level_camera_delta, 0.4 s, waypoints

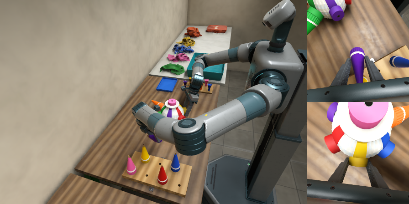R 182 864 1050, -26 97 -3, -14 -1 99, 56. L -33 806 754, 22 95 21, 75 -3 -66, 45. Base. Camera 930, -3 59 81, 100 5 0

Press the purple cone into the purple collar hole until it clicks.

R501498465499541500493 L488519613562500448498 B500500500
